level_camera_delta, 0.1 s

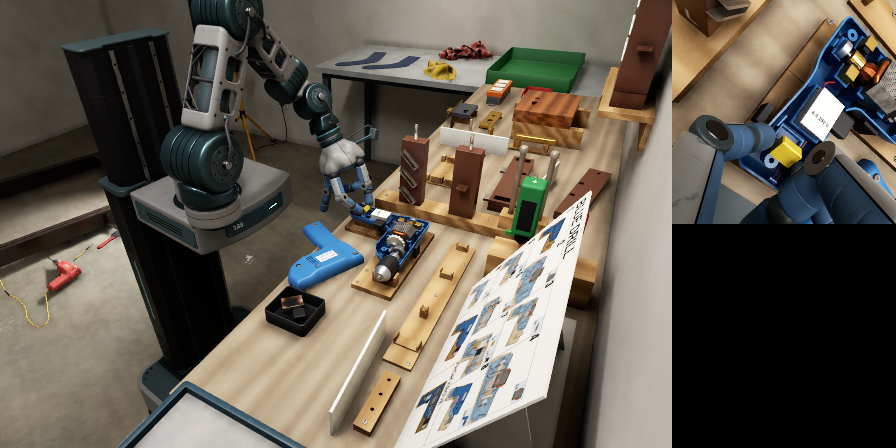R 45 558 933, 42 87 -28, -56 0 -83, 26, tips 0 -23 159, -24 0 104, 0 22 158, -124 0 138. Base. Camera 624, -2 55 83, 100 3 0

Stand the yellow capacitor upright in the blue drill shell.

R500501497502500499496t500502500i500500498m500498500r500500500 B500500500
